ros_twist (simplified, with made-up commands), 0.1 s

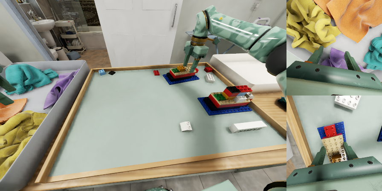R 628 -387 75, -1 0 -100, -100 -2 1, 57. L 560 377 116, 0 0 -100, 91 41 0, 69. Base. Head -14 46. Camera 218 -19 352, 67 -17 -72, -25 -97 0

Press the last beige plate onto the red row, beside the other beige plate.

right_twist: {linear: {x: 0.000, y: 0.000, z: 0.000}, angular: {x: 0.00, y: 0.00, z: 0.00}}
right_gripper: {position: 0.069}
left_twist: {linear: {x: 0.000, y: 0.000, z: 0.000}, angular: {x: 0.00, y: 0.00, z: 0.00}}
left_gripper: {position: 0.069}
cmd_vel: {linear: {x: 0.000, y: 0.000}, angular: {z: 0.00}}
head: {pan: 0.00, tilt: 0.00}
